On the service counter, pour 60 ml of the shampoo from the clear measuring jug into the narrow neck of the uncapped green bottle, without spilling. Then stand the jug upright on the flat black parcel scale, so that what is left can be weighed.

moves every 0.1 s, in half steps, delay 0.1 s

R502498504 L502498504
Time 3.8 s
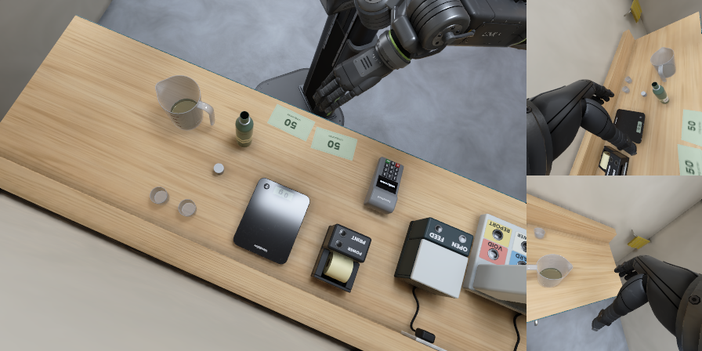C575 R461643407500600500407500462081t513490603i518589604m503590605r489590602l476588586e492593492 L545644331500600500593500538081t513510603i518411604m503410605r489410602l476412586e634625360

Lt506497501i500497499m500499500
Lt531478501i501492497m500492499r500497499
Lt548452489i503480488m500478494r499490496l498496498
Lt542431472i504474481m500472489r497477488l495492494
Lt509426461i504477481m500476486r496474483l492487489
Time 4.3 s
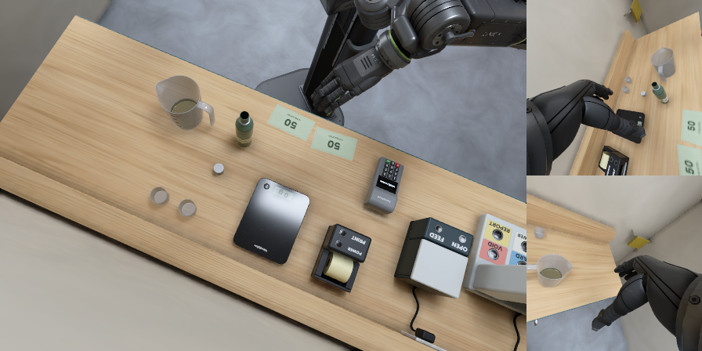C575 R461643407500600500407500462081t513490603i518589604m503590605r489590602l476588586e492593492 L545644332500600500593500538076t543490604i519403601m503400604r489406601l476411585e634625360

Lt488448469i502486487m500483487l492488488
Lt482473485i501496496m500492493r499493493l495494494
Lt491492496i500501500
Lt496498500i499515509m501510507r500504503l499499499
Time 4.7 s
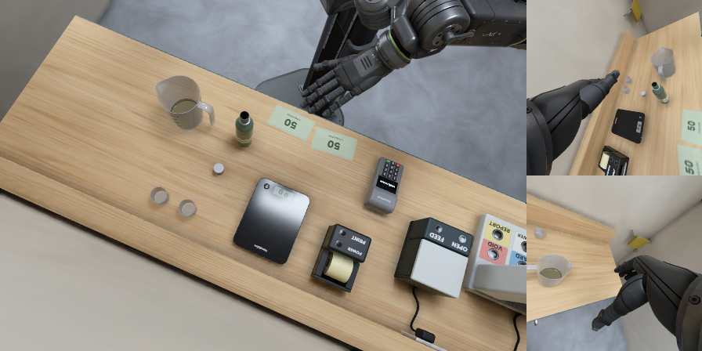C575 R461643407500600500407500462081t513490603i518589604m503590605r489590602l476588586e492593492 L545644332500600500593500538026t554417565i522383585m503374588r486381585l468400575e634625360

Lt501502501i498534508m501530512r501519511l501508505
Lt501503502i498542500m501544507r502536510l504525509
Lt504503501i499531493m500538499r503542503l505537503
Lt503502501m500525493r502531495l504530496
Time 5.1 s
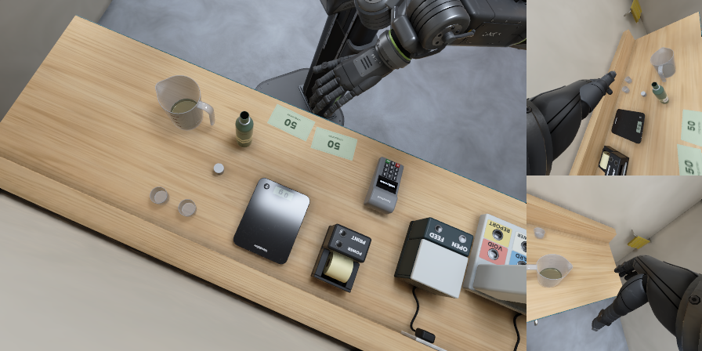C575 R461643407500600500407500462081t513490603i518589604m503590605r489590602l476588586e492593492 L545644332500600500593500538000t551417565i520417595m504404600r487401595l469410582e634625360

Li500505497
Lt501501501m500505498r500506497
Lt500501501r500503498l501503498
R503496503 L502494504
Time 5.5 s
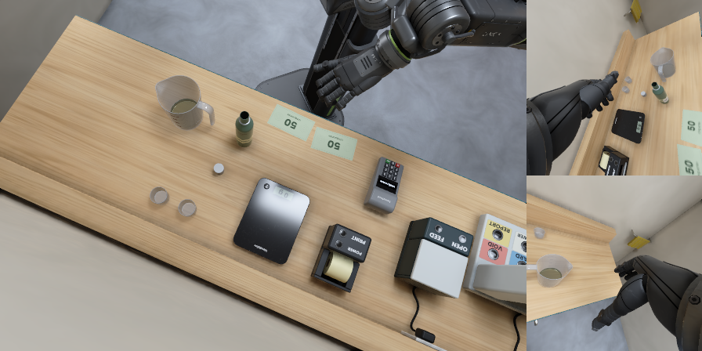C575 R461643407500600500407500462081t513490603i518589604m503590605r489590602l476588586e492593492 L545644332500600500593500538000t554419566i520432588m504429593r489432590l473440578e634625360

R503486503e500486500 L502484504e500486500
R502470504e500470500 L501468501e500470500
R500452503e500454500 L501452501e500454500
R502438504e500448500 L502438504e499446499
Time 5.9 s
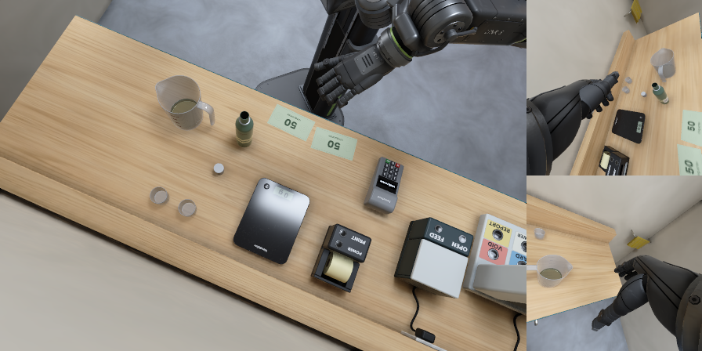C575 R461640407500600500407500462081t513490603i518589604m503590605r489590602l476588586e492589492 L545641331500600500593500538000t554420567i520432588m504429593r489434589l474442577e634621360

R502434504e501446499 L502436504e499444499
R502440504e500446500 L502440504e499446499
R500444503e501446499 L500444503e500446500
R500448503e499446499 L500446503e500448500
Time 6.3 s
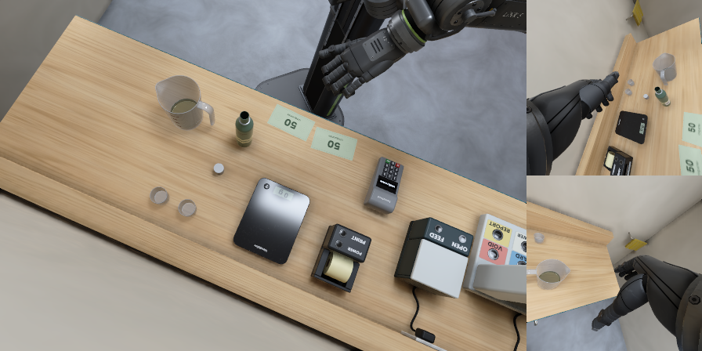C575 R461631407500600500407500462081t513490603i518589604m503590605r489590602l476588586e492582492 L545632332500600500593500538000t554420567i520432588m504429593r489434589l474442577e633614360

R502444504e500446500 L502444504e500446500
R502446504e500446500 L503446503e500448500
R502446504e500446500 L503446503e500448500
R502446504e499446499 L502446504e500448500
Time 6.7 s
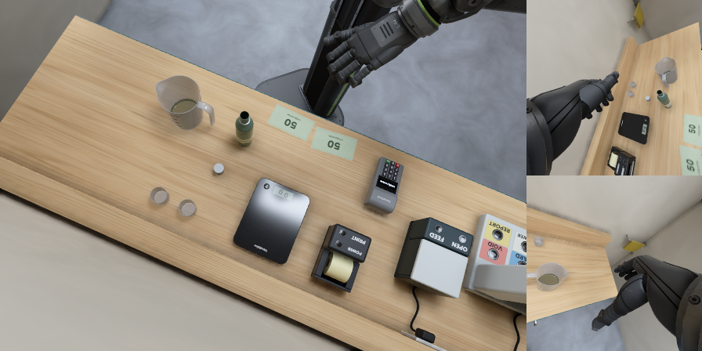C575 R461620407500600500407500462081t513490603i518589604m503590605r489590602l476588586e492571492 L545621331500600500593500538000t554420567i520432588m504429593r489434589l474442577e633603360

R503446503e499446499 L502446504e500446500
R503450503e499446499 L502450504e501448501
R502460504e499448499 L502460504e504452501
R502476504 L502474504
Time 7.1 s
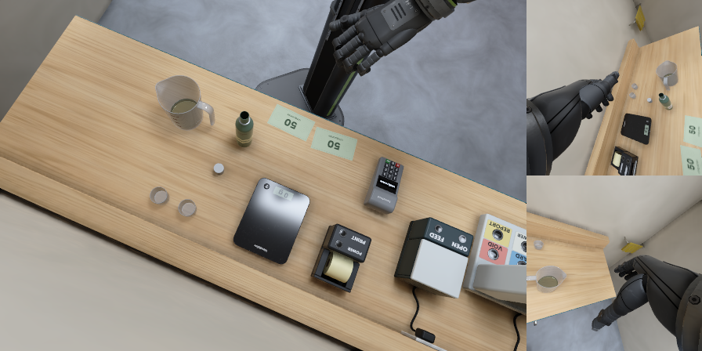C575 R461613407500600500407500462081t513490603i518589604m503590605r489590602l476588586e492564492 L545614332500600500593500538000t554420567i520432588m504429593r489434589l474442577e633596360

hold
hold
hold
Lt504508504
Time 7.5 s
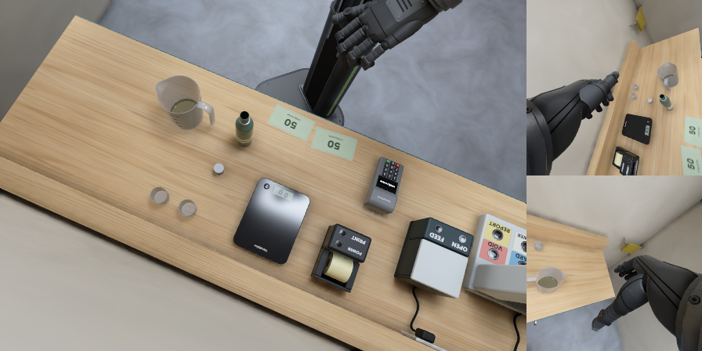C575 R461610407500600500407500462081t513490603i518589604m503590605r489590602l476588586e492560492 L545611332500600500593500538000t554420567i520432588m504429593r489434589l474442577e634592360

Lt502507503
Lt508511505
Lt519522506
Lt520524505
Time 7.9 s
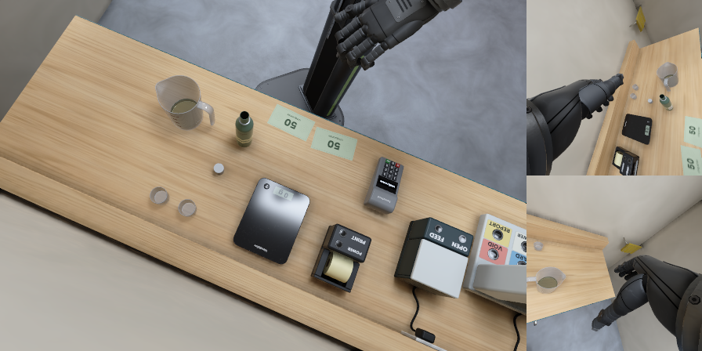C575 R461610407500600500407500462081t513490603i518589604m503590605r489590602l476588586e492560492 L545611332500600500593500538000t564433573i520432588m504429593r489434589l474442577e634592360

Lt513523505
Lt505519506
Lt504518504
Lt503518503
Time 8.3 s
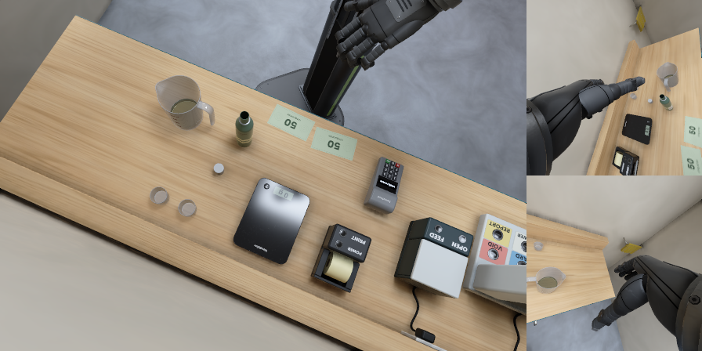C575 R461610407500600500407500462081t513490603i518589604m503590605r489590602l476588586e492560492 L545611332500600500593500538016t577460580i520432588m504429593r489434589l474442577e634592360

Lt499517505
Lt499518504
Lt499518502
Lt499517500
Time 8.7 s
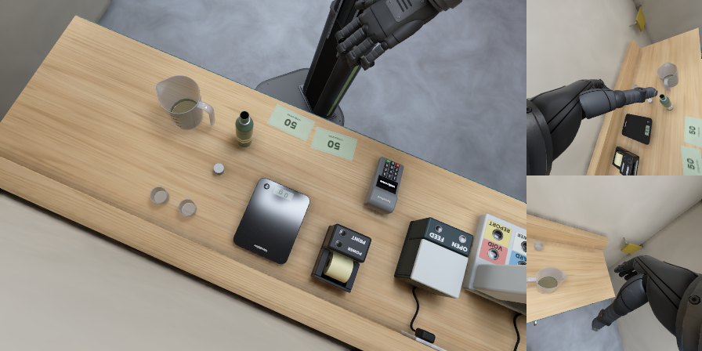C575 R461610407500600500407500462081t513490603i518589604m503590605r489590602l476588586e492560492 L545611332500600500593500538035t577478585i520432588m504429593r489434589l474442577e634592360

Lt500516499
Lt500514497
hold
L503496506
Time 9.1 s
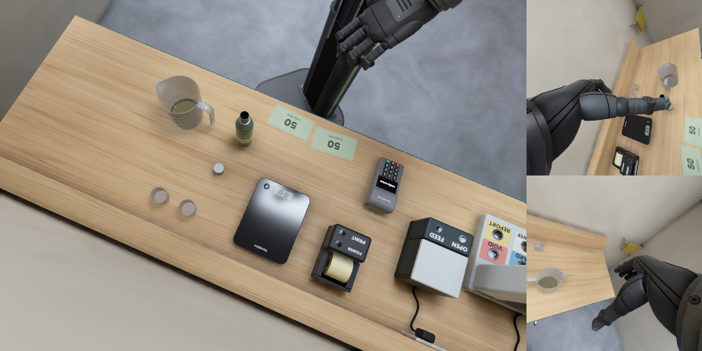C575 R461610407500600500407500462081t513490603i518589604m503590605r489590602l476588586e492560492 L545611332500600500593500538054t577497583i520432588m504429593r489434589l474442577e634592360

hold
Lt500501500
hold
hold
L483504501506500505500
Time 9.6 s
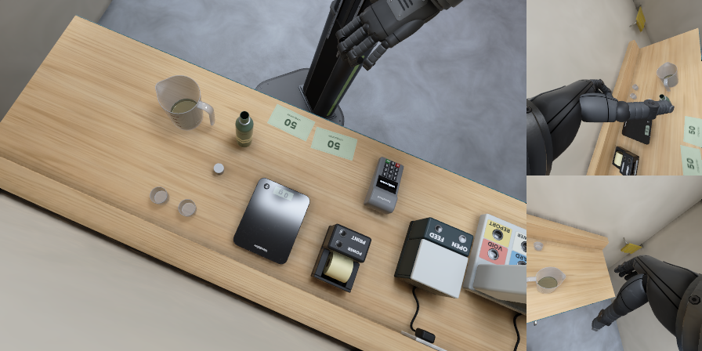C575 R461610407500600500407500462081t513490603i518589604m503590605r489590602l476588586e492560492 L545611332500600500593500538057t577501582i520432588m504429593r489434589l474442577e634592360

L463510495513500515500
L435518491525498526500
L412526489535496536500
L399530490539494543500
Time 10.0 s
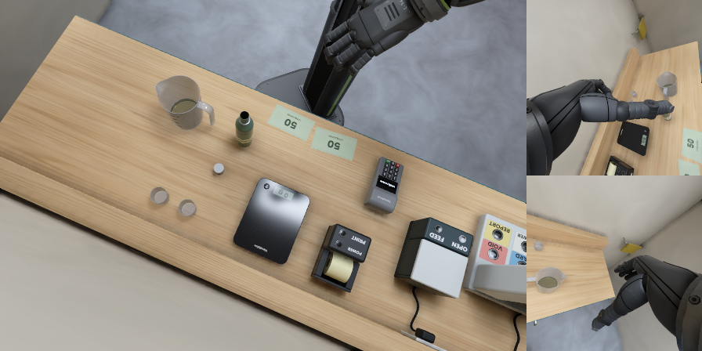C575 R461610407500600500407500462081t513490603i518589604m503590605r489590602l476588586e492560492 L538612331491599509592505539057t577501582i520432588m504429593r489434589l474442577e632593356

L397532496541492544500
L397532502541492547500e466534449
L397530507541490547500
L396532512541490547500
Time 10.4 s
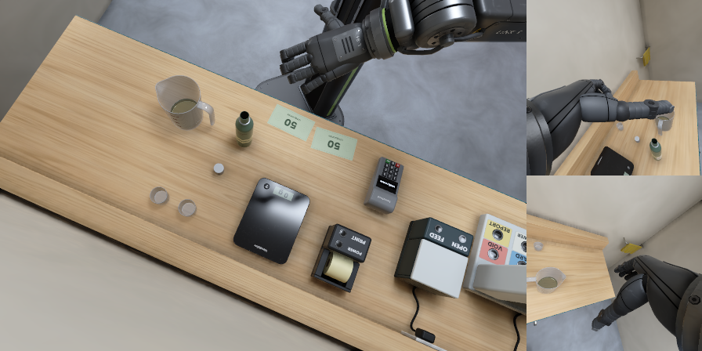C575 R461610407500600500407500462081t513490603i518589604m503590605r489590602l476588586e492560492 L519618330466589531588517545057t577501582i520432588m504429593r489434589l474442577e626599346

L396532514541490547500
L392536516540492548500
L390538517540492548500
L387544520541494550500
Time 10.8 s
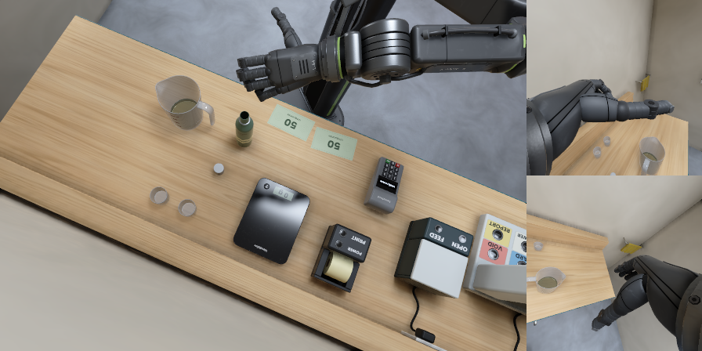C575 R461610407500600500407500462081t513490603i518589604m503590605r489590602l476588586e492560492 L500623332443568547579528554057t577501582i520432588m504429593r489434589l474442577e619605337

L388552523542494548500
L391564529542494545500
L399580529544490541500
L412600530545484537500e407632470
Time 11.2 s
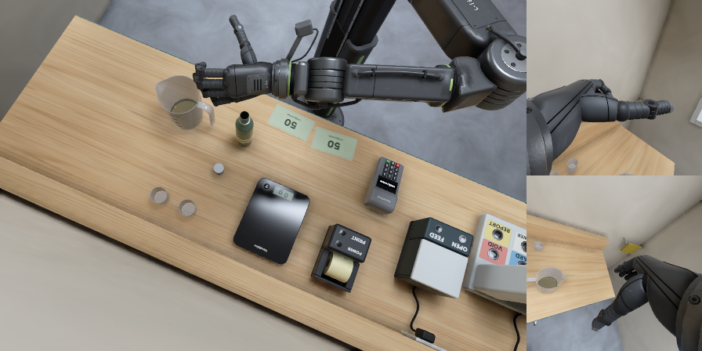C575 R461610407500600500407500462081t513490603i518589604m503590605r489590602l476588586e492560492 L481631336428537559569533564057t577501582i520432588m504429593r489434589l474442577e605616327

L423620529548476531500e415654488
L439634533549470527500
L454642537547464523500
L469646542547462520500
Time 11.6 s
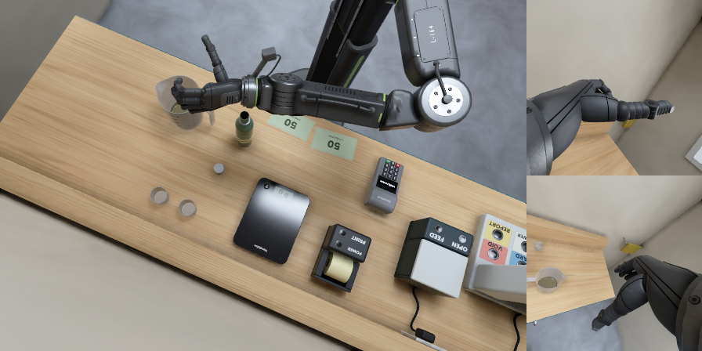C575 R461610407500600500407500462081t513490603i518589604m503590605r489590602l476588586e492560493 L467649340417507555555525580057t577501582i520432588m504429593r489434589l474442577e590639323

L479646546544460517500
L487646551544458514500
L495642553543456513500
L500624550537460510500
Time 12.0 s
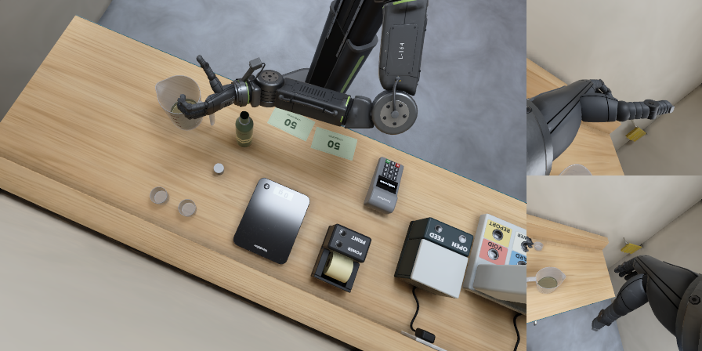C575 R461610407500600500407500462081t513490603i518589604m503590605r489590602l476588586e492560492 L463673346407486533533507594057t577501582i520432588m504429593r489434589l474442577e581666332

L503602544531466508500
L504574534523474505500
L505552527516482504500
L505528515509490503500
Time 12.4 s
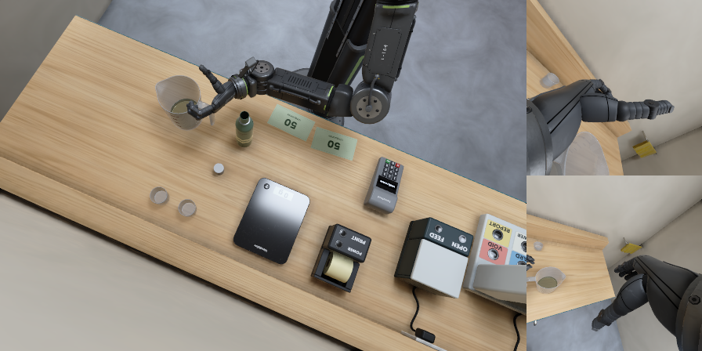C575 R461610407500600500407500462081t513490603i518589604m503590605r489590602l476588586e492560492 L463690352403478512514491599057t577501582i520432588m504429593r489434589l474442577e577683347

L503512508
hold
hold
hold
hold
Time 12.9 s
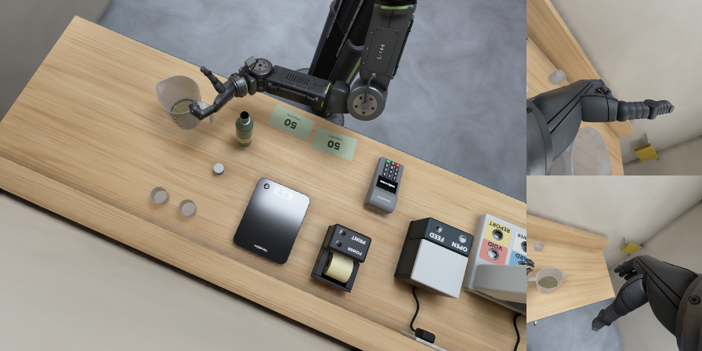C575 R461610407500600500407500462081t513490603i518589604m503590605r489590602l476588586e492560492 L463693353403477508511488599057t577501582i520432588m504429593r489434589l474442577e576686351

hold
L501498501
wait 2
L501522501e493502502
L503548503e490508510
L503574503e486514520
L503586503e482518527
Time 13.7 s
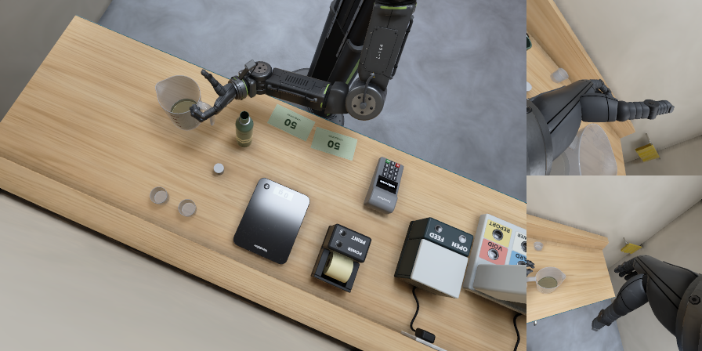C575 R461610407500600500407500462081t513490603i518589604m503590605r489590602l476588586e492560492 L463697353403477508511488599057t577501582i520432588m504429593r489434589l474442577e575686351

L502588504e478518529
L500582506e475518529
L500566508
L500550511
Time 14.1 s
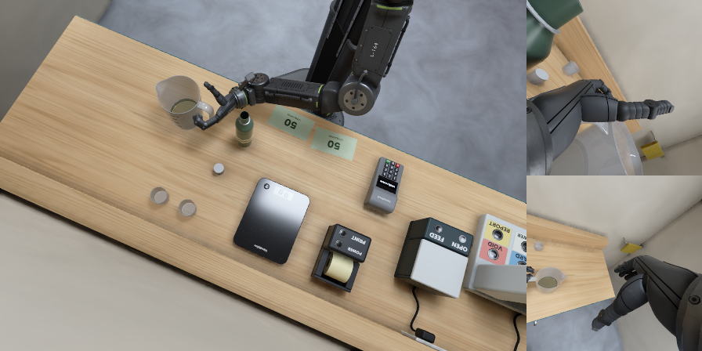C575 R461610407500600500407500462081t513490603i518589604m503590605r489590602l476588586e492560492 L463712353403476509512488599057t577501582i520432588m504429593r489434589l474442577e572689356

L502532516
L503520517
L503508517
hold
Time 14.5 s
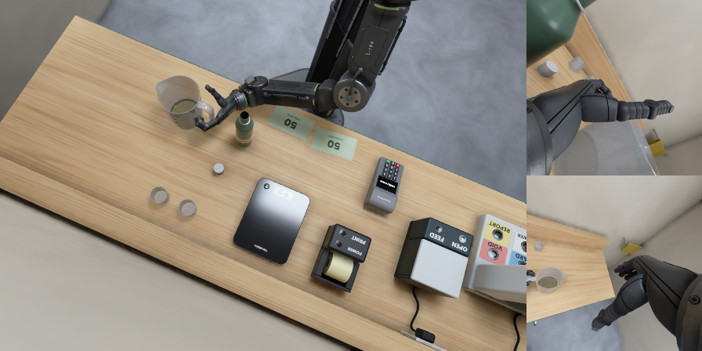C575 R461610407500600500407500462081t513490603i518589604m503590605r489590602l476588586e492560492 L463718355403477508511488599057t577501582i520432588m504429593r489434589l474442577e570691359

L502500507
hold
hold
hold
Lt492495506i499505503m499506503r500505503l497503501
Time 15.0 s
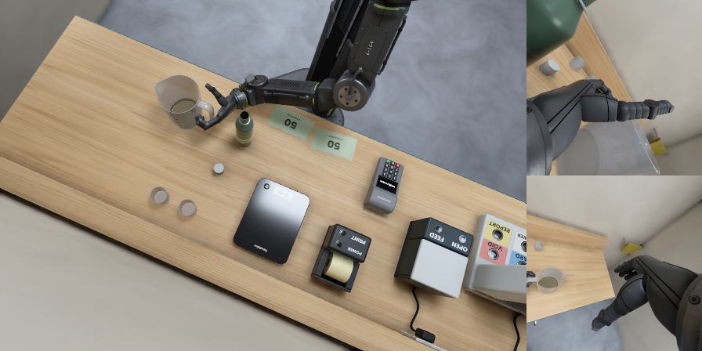C575 R461610407500600500407500462081t513490603i518589604m503590605r489590602l476588586e492560492 L463718356403477508511488599057t577501582i520432588m504429593r489434589l474442577e570692360

Lt485490511i500505503r499505503l496505502
Lt485490510i501507500m499506502r499510497l499508497
Lt486493508i501510496m500510496r500510496
Lt486497507i500509496m501510496r501509496l502504497
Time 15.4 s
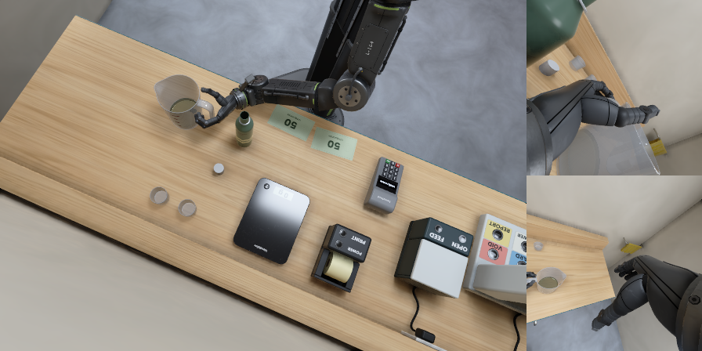C575 R461610407500600500407500462081t513490603i518589604m503590605r489590602l476588586e492560492 L464718356403477508511488599041t562491593i520439590m503436596r488442589l471449576e570692360

Lt486500506i499509495m501510495r501509495l501502499
Lt486501505i499508495m501509494r501508494l500502499
Lt485501504i499508495m500509494r501508494
Lt485500504i499507494m500508494r501507494
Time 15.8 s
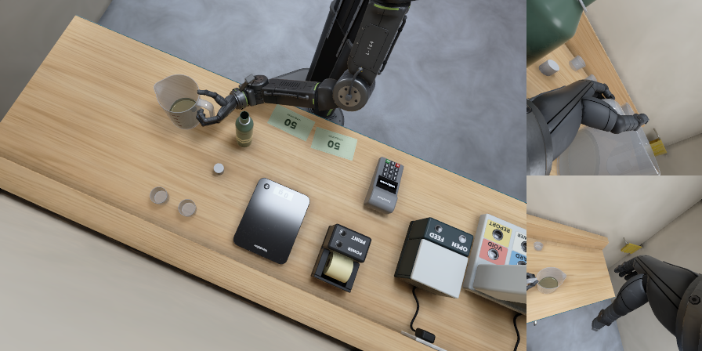C575 R461610407500600500407500462081t513490603i518589604m503590605r489590602l476588586e492560492 L463718356403477508511488599027t542491601i519452583m504450588r489455582l472452573e570692360

Lt485500503i499506494m500507493r501506493
Lt484499503i499506493m500507493r501506493
Lt481499502i499505493m500506493r501505493
Lt477499502i499505493m500505492r501505493
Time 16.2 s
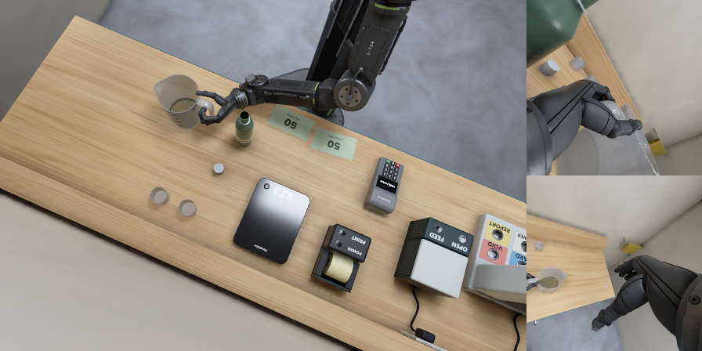C575 R462610407500600500407500462081t513490603i518589604m503590605r489590602l476588586e492560492 L464718356403477508511488599020t534491603i518458576m504458580r491462574l472452573e570691360

Lt476497501i500504493m500505492r501504493
Lt476494501i500504493m500504492r500503492
Lt475493500i501504493m500503492r500503492
L501504501499498499500t474493501i501504493m500503492r500502492
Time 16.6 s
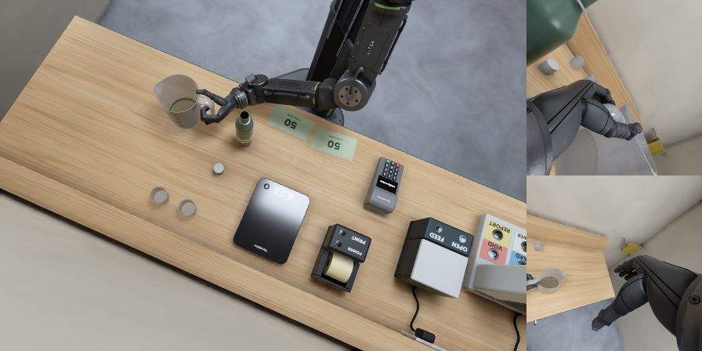C575 R461610408500600500407500462081t513490603i518589604m503590605r489590602l476588586e492560492 L464717356403476509512487598018t532494603i518462572m504464570r491467564l472452573e570691360

L501502501i501504493m500502492r500501493
L503500500499498501500
L503498500502498504500m500501492r501501493
L504496498502498507500m501501493r501500493
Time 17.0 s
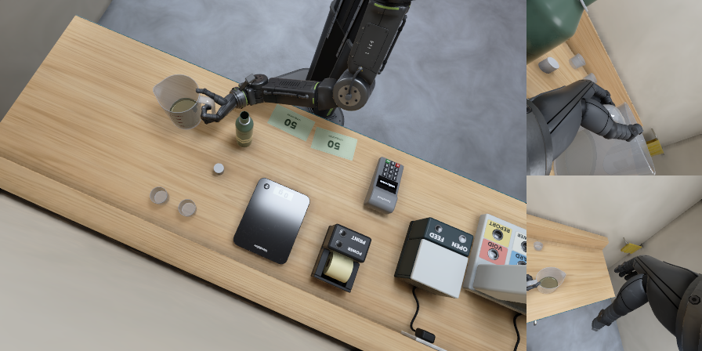C575 R461610408500600500407500462081t513490603i518589604m503590605r489590602l476588586e492560492 L463717357404474508512486598017t532496603i518465570m504467562r491468558l472452573e569692360

L504494498503498508500m501500493r501500493
L504488498503498508500m502500493r500500493
L504482498506498508500t477493501i501502497m501500493r500500493
L504474498504498507500m501500493r499500493
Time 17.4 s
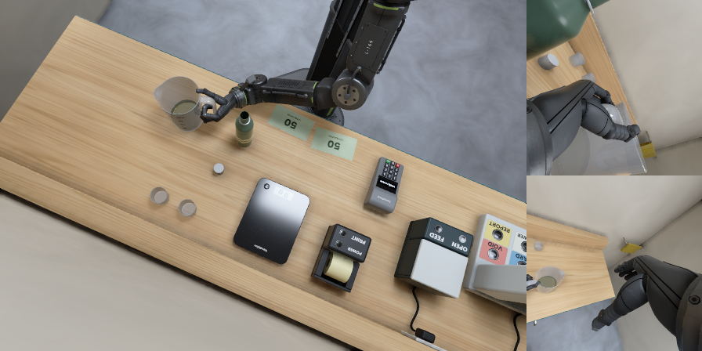C575 R461610407500600500407500462081t513490603i518589604m503590605r489590602l476588586e492560492 L464715356406467507513483598015t527494603i518465568m505468558r492469554l472452573e569692361

L503466500504500507500
L501464501
L502466504m499499494l501500500
L502474504m499500493
